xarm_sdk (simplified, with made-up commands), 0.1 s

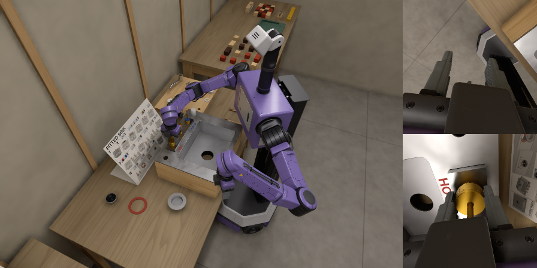R 513 -3 214, 0 0 -100, 83 -56 0, 41. L 340 399 326, 0 0 -100, 0 -100 0, 51. Base. Camera 540 917 1323, -13 -64 -76, -98 20 0
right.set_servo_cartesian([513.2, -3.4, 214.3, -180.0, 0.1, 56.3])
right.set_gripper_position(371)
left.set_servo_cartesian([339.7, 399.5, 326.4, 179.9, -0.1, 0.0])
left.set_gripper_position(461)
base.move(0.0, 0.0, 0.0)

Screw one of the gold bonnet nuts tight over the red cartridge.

right.set_servo_cartesian([513.0, -4.2, 213.3, -180.0, 0.1, 45.1])
right.set_gripper_position(279)
left.set_servo_cartesian([339.6, 398.9, 326.8, 180.0, -0.1, 0.0])
